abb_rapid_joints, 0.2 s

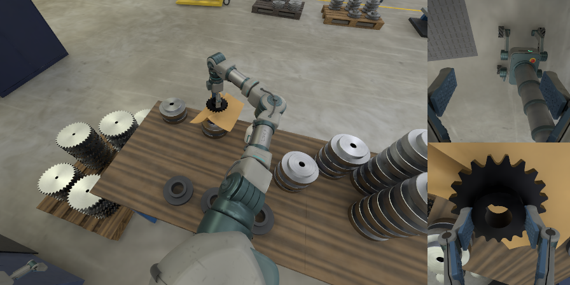R joints 33 91 -25 72 -91 97 -63, 340 -711 226, -1 1 -100, -70 71 1, 60. L joints 127 43 -131 107 112 -70 50, 467 227 227, 0 0 -100, 0 -100 0, 96. Torso joints 474. Base. Head -63 55. Camera 24 -72 866, 26 -50 -82, -89 -46 0
T_ROB_R: MoveAbsJ [32.6,91.2,-25.4,71.9,-91.2,97.1,-63.3], vmax, fine, tool0;
T_ROB_R: g_MoveTo 59.5;
T_ROB_L: MoveAbsJ [126.8,42.6,-131.3,106.8,112.2,-69.6,50.4], vmax, fine, tool0;
T_ROB_L: g_MoveTo 96.0;
Set_torso [473.6];
Set_base [0.0,0.0,0.0];
Set_head [-62.6,55.1];

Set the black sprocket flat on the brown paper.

T_ROB_R: MoveAbsJ [29.7,92.9,-28.6,73.5,-88.1,91.6,-62.6], vmax, fine, tool0;
T_ROB_R: g_MoveTo 49.8;
T_ROB_L: MoveAbsJ [126.9,42.9,-131.4,107.0,112.1,-69.5,50.3], vmax, fine, tool0;
Set_base [0.0,0.1,0.0];
Set_head [-62.5,55.0];
